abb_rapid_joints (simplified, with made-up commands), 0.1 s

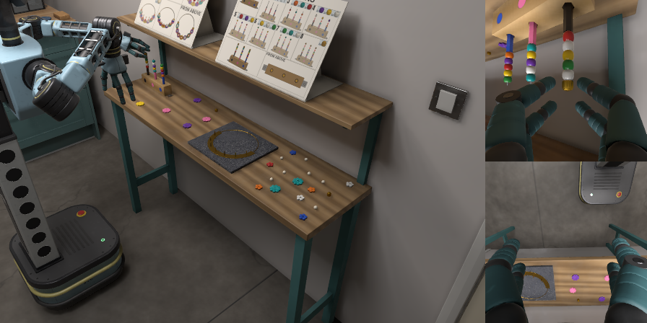R joints 64 111 -28 136 125 -108 -54, 251 -350 1072, 0 0 -100, 0 100 0, 112, tips 19 -66 131, 19 66 131, -19 66 131, -19 -66 131. L joints 81 57 -87 101 -121 29 119, 647 164 972, 76 -44 -48, 50 86 0, 26, tips 18 21 131, 19 -21 131, -19 -20 131, -19 21 131. Torso joints 633. Base. Camera -286 -1594 1706, 54 61 -58, 75 -66 1
T_ROB_R: MoveAbsJ [64.2,110.6,-27.6,135.5,125.0,-108.4,-54.1], v10, fine, tool0;
T_ROB_R: g_MoveTo 111.7;
T_ROB_R: Set_thumb [18.5,-65.9,131.1];
T_ROB_R: Set_index [18.6,65.7,131.2];
T_ROB_R: Set_middle [-18.6,65.7,131.2];
T_ROB_R: Set_ring [-18.6,-65.8,131.2];
T_ROB_L: MoveAbsJ [81.4,57.3,-86.7,101.3,-120.8,28.8,119.4], v10, fine, tool0;
T_ROB_L: g_MoveTo 25.7;
T_ROB_L: Set_thumb [18.1,21.0,130.9];
T_ROB_L: Set_index [18.6,-20.9,131.2];
T_ROB_L: Set_middle [-18.6,-20.4,131.0];
T_ROB_L: Set_ring [-18.6,20.7,130.8];
Set_torso [633.1];
Set_base [0.0,0.0,0.0];

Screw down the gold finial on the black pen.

T_ROB_R: MoveAbsJ [64.1,110.5,-27.7,135.5,125.0,-108.4,-54.1], v10, fine, tool0;
T_ROB_R: Set_ring [-18.6,-65.7,131.2];
T_ROB_L: MoveAbsJ [75.5,51.0,-80.2,107.1,-151.6,52.9,154.4], v300, fine, tool0;
T_ROB_L: g_MoveTo 26.2;
T_ROB_L: Set_index [18.6,-21.4,131.6];
T_ROB_L: Set_middle [-18.6,-20.1,130.9];
